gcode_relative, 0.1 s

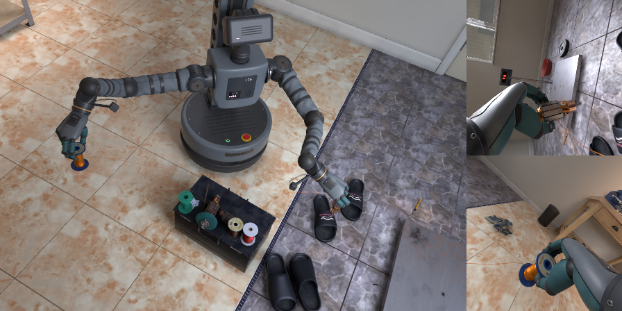R 352 -655 524, 16 -14 -98, 77 -60 21, 27, tips 15 24 123, 24 70 125, 7 63 125, -10 43 55, -22 42 50. L 633 257 350, 1 64 -76, -96 -21 -19, 34, tips 16 -20 125, 24 -70 126, 7 -68 126, -10 -43 56, -22 -42 51. Camera 1254 -508 1595, -57 26 -78, 29 95 11

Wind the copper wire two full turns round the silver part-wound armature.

T1 G91 G1 X1.1 Y-3.6 Z-0.8 A0.0 B-0.5 C-0.4 S12.3
T2 G91 G1 X-1.8 Y-3.6 Z0.7 A0.9 B2.4 C-3.0 S19.1
